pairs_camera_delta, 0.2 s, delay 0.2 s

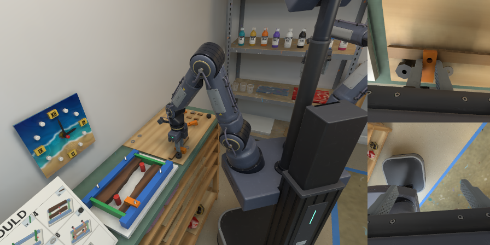R 661 -250 1097, 7 83 56, 98 -17 12, 110. L -20 125 1065, 8 83 56, 46 -52 72, 21. Base. Camera 1591, -7 -83 -56

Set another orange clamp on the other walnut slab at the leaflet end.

R: position x=+0 y=+0 z=+0 | L: position x=-11 y=-18 z=-21 grip=-21 | base forward=+0 left=+0 turn_left=+0.0
